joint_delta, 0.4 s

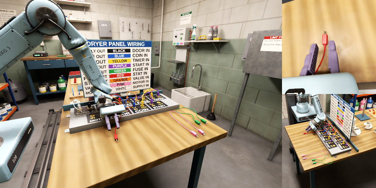R joints 4 46 14 113 -98 80 -46, 526 -107 41, 0 -81 -59, -100 0 1, 24. Torso joints 447. Base. Camera 445 -574 358, 40 85 -35, 91 -42 1

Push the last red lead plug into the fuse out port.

R507513494496490488510500 B500500500
